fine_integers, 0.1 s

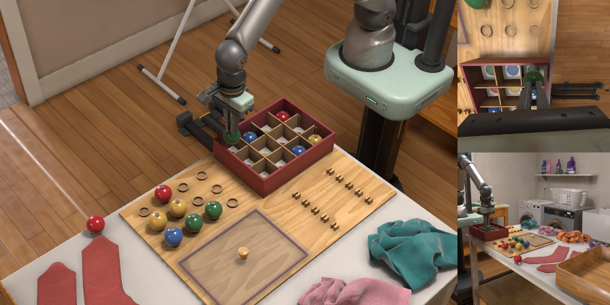R 571 -2 130, 0 0 -100, 8 -100 0, 8. Base. Camera 1362 920 1275, -45 -53 -72, -76 65 -1
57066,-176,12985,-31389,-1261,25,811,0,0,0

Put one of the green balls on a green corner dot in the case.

57026,-269,12385,-31388,-1264,19,15,3,-2,0
